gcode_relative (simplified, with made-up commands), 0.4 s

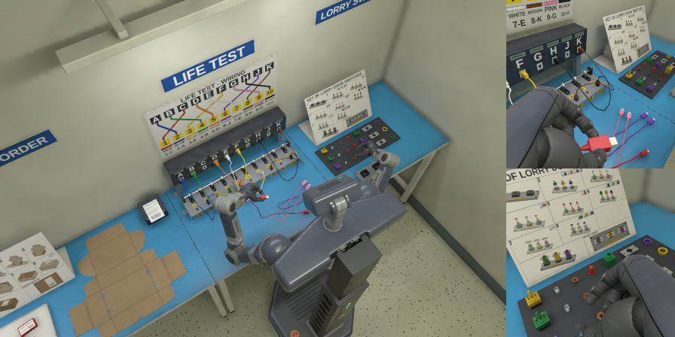R 395 -511 175, 50 41 -76, 64 -77 0, 12, tips 15 28 124, 15 66 125, 7 43 74, -10 40 66, -21 39 60. L 373 94 332, -32 -56 -77, -87 50 0, 4, tips 16 -34 124, 17 -60 125, 7 -45 63, -10 -43 56, -22 -42 51. Base. Camera -351 506 1855, 48 -25 -84, -53 -85 -5

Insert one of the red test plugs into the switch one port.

T1 G91 G1 X0.0 Y0.4 Z0.2 A0.0 B0.0 C0.0 S11.0
T2 G91 G1 X22.3 Y87.8 Z55.7 A0.1 B-0.4 C27.2 S0.0
